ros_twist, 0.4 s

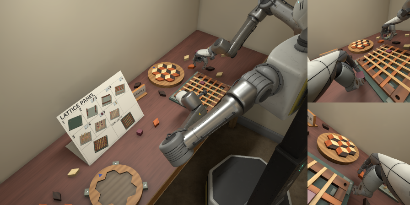R 641 -62 874, 6 2 -100, 97 25 6, 26, tips 14 22 134, 17 80 135, 7 47 80, -11 43 71. L 425 231 886, 3 -41 -91, -100 3 -5, 8, tips 16 -35 133, 17 -71 135, 7 -48 68, -11 -46 60. Base. Camera -310 999 1966, 57 -41 -71, -60 -80 -2

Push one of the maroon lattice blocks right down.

right_twist: {linear: {x: 0.178, y: -0.159, z: -0.001}, angular: {x: -0.01, y: 0.02, z: 0.04}}
right_gripper: {position: 0.026}
right_thumb: {thumb_x: 0.000, thumb_y: 0.000, thumb_z: 0.000}
right_index: {index_x: 0.000, index_y: 0.000, index_z: 0.000}
right_middle: {middle_x: 0.000, middle_y: 0.000, middle_z: 0.000}
right_ring: {ring_x: 0.000, ring_y: 0.000, ring_z: 0.000}
left_twist: {linear: {x: 0.135, y: -0.183, z: -0.003}, angular: {x: 0.00, y: 0.01, z: 0.50}}
left_gripper: {position: 0.000}
left_thumb: {thumb_x: 0.000, thumb_y: 0.000, thumb_z: 0.000}
left_index: {index_x: 0.000, index_y: 0.000, index_z: 0.000}
left_middle: {middle_x: 0.000, middle_y: 0.000, middle_z: 0.000}
left_ring: {ring_x: 0.000, ring_y: 0.000, ring_z: 0.000}
cmd_vel: {linear: {x: 0.000, y: 0.000}, angular: {z: 0.000}}
